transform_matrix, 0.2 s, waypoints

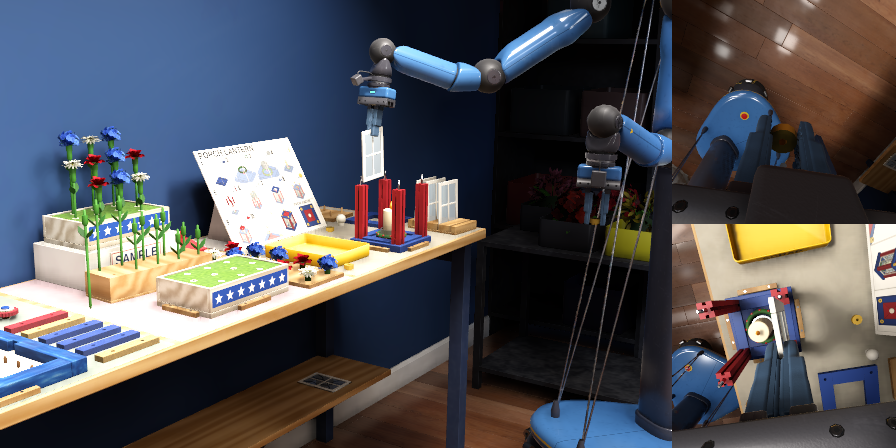R 728 -236 1153, 16 12 -98, 63 -78 0, 3. L 388 371 1007, 5 2 -100, 83 -55 3, 24. Base. Camera 1514 2176 1425, -27 -94 -21, -96 27 0
right matrix: 0.764 0.625 0.159 0.728 0.613 -0.780 0.124 -0.236 0.202 0.003 -0.979 1.153; gripper: 0.003
left matrix: 0.550 0.833 0.054 0.388 0.834 -0.552 0.024 0.371 0.050 0.032 -0.998 1.007; gripper: 0.024
base: 0.000 0.000 0.000

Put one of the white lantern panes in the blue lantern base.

right matrix: 0.764 0.625 0.159 0.727 0.613 -0.780 0.124 -0.236 0.201 0.003 -0.979 1.151; gripper: 0.000
left matrix: 0.550 0.833 0.055 0.387 0.834 -0.552 0.024 0.371 0.050 0.032 -0.998 1.008; gripper: 0.000
